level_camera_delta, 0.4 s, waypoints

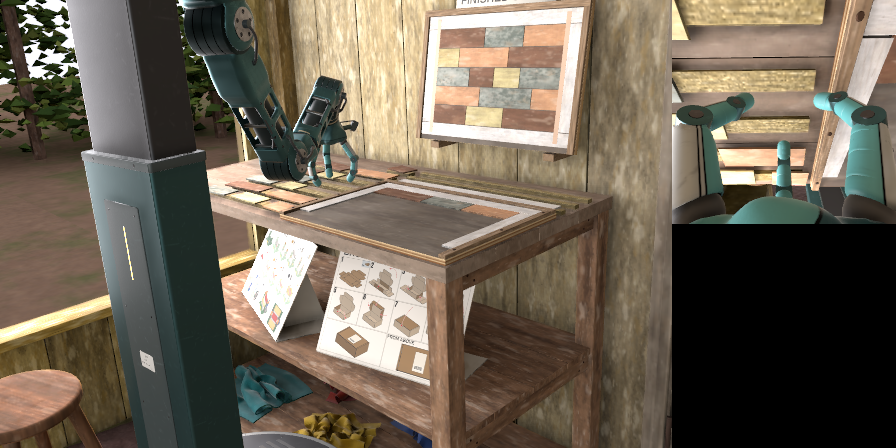R -40 404 1748, 2 100 1, 18 1 -98, 80, tips 0 -48 152, 42 24 152, -42 24 152. Base. Camera 452, -2 29 96, 100 8 0

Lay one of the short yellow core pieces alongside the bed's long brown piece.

R395506590499500502501t500500500i500500500m500500500 B500500500
